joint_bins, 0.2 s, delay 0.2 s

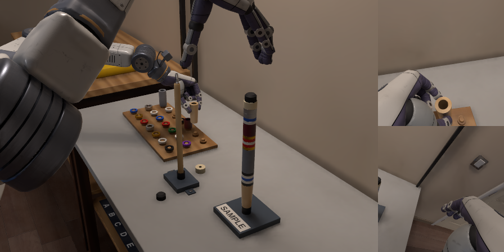R joints 127 39 -83 86 -90 97 -133, 556 -188 1226, 0 0 -100, 100 0 0, 96, tips 15 -12 123, 21 106 124, 4 106 125, -13 107 122, -28 104 102. L joints 87 76 -96 90 79 -35 58, 629 439 865, 23 -44 -87, -89 -46 0, 11, tips 15 -28 124, 16 -64 125, 6 -44 71, -10 -40 62, -21 -39 57. Torso joints 583. Base. Camera 386 -806 1424, 16 88 -44, 98 -19 -3

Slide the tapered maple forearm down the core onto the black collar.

129 128 128 127 128 129 128 255 128 128 128 128 128 128 128 128 128 128 128 128 128 128 128 153 128 125 147 125 105 145 0 128 128 128 128 128 128 128 128 127 128 128 127 128 128 127 126 128 128 128
